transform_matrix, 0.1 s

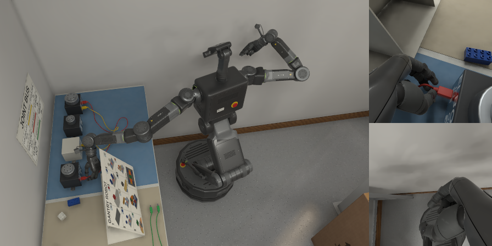R 195 -284 316, -3 84 -55, 73 -36 -58, 18, tips 15 24 125, 15 70 125, 7 44 74, -10 41 66, -21 39 59. L -67 900 36, -4 57 -82, 91 36 20, 4, tips 13 -43 120, 25 -64 126, 5 -61 124, -10 -41 61, -21 -39 55. Base. Camera -1042 827 1652, 53 -30 -79, -46 -89 3
right matrix: 0.684 0.729 -0.029 0.195 0.416 -0.357 0.836 -0.284 0.599 -0.584 -0.547 0.316; gripper: 0.018; thumb: 0.015 0.024 0.125; index: 0.015 0.070 0.125; middle: 0.007 0.044 0.074; ring: -0.010 0.041 0.066; little: -0.021 0.039 0.059
left matrix: -0.408 0.912 -0.044 -0.067 0.740 0.359 0.569 0.900 0.535 0.199 -0.821 0.036; gripper: 0.004; thumb: 0.013 -0.043 0.120; index: 0.025 -0.064 0.126; middle: 0.005 -0.061 0.124; ring: -0.010 -0.041 0.061; little: -0.021 -0.039 0.055
base: 0.000 0.000 0.000

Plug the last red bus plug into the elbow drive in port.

right matrix: 0.684 0.729 -0.029 0.196 0.416 -0.357 0.836 -0.284 0.599 -0.584 -0.547 0.316
left matrix: -0.404 0.914 -0.040 -0.066 0.740 0.353 0.572 0.900 0.537 0.202 -0.819 0.037; gripper: 0.045; thumb: 0.015 -0.010 0.124; index: 0.023 -0.074 0.125; middle: 0.006 -0.074 0.125; ring: -0.010 -0.040 0.062; little: -0.021 -0.039 0.057
